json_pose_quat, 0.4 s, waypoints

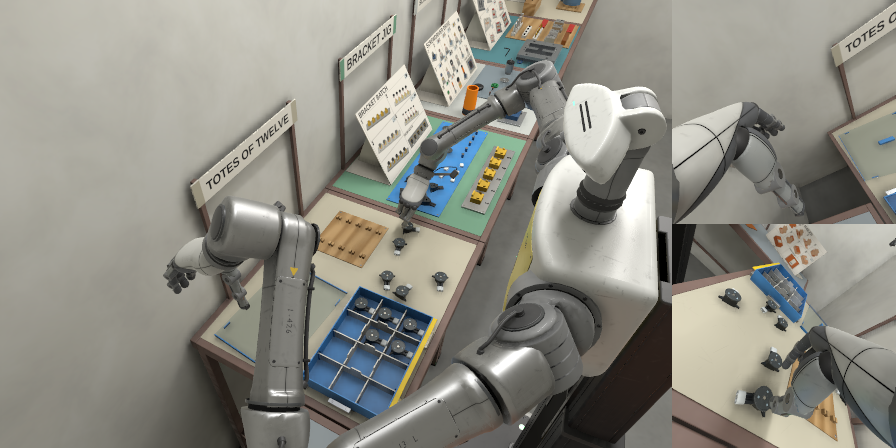R 457 -418 69, 16 4 -99, 10 99 6, 30, tips 13 19 134, 16 83 136, 7 47 80, -11 44 71. L 601 305 491, 0 0 -100, -100 0 0, 104, tips 9 10 133, 25 -112 135, 6 -113 135, -11 -113 131. Base. Camera 185 668 1133, 32 -64 -70, -91 -41 -3
{"right": {"position": [0.457, -0.418, 0.069], "rotation": [0.080, 0.052, 0.995, 0.024], "gripper": 0.030, "thumb": [0.013, 0.019, 0.134], "index": [0.016, 0.083, 0.136], "middle": [0.007, 0.047, 0.080], "ring": [-0.011, 0.044, 0.071]}, "left": {"position": [0.601, 0.305, 0.491], "rotation": [0.001, 0.707, -0.707, 0.000], "gripper": 0.104, "thumb": [0.009, 0.010, 0.133], "index": [0.025, -0.112, 0.135], "middle": [0.006, -0.113, 0.135], "ring": [-0.011, -0.113, 0.131]}, "base": [0.000, 0.000, 0.000]}

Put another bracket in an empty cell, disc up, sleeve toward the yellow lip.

{"right": {"position": [0.459, -0.436, 0.043], "rotation": [0.077, 0.060, 0.995, 0.019], "thumb": [0.014, 0.019, 0.134]}, "left": {"position": [0.602, 0.305, 0.490], "rotation": [0.001, 0.707, -0.707, -0.001]}}
